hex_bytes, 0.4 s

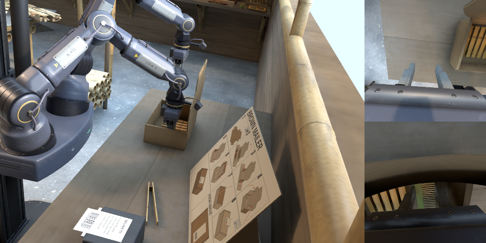R 45 669 1194, 0 100 1, -20 1 -98, 43. L 55 536 1488, 1 100 0, -20 0 -98, 45. Base. Camera 691, 6 45 89, 99 -13 0

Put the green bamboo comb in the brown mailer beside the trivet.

7FC8028308008008007FF800800800800800800968800800800
